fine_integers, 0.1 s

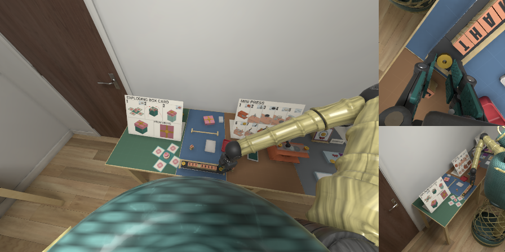R 416 -208 48, 0 0 -100, 95 31 0, 28. Base. Camera 126 1 820, 62 1 -78, 2 -100 0
41559,-20792,4825,18487,25388,36,2780,0,0,0

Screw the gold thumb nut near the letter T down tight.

42265,-20416,4901,13306,28456,44,2780,1,-2,-3
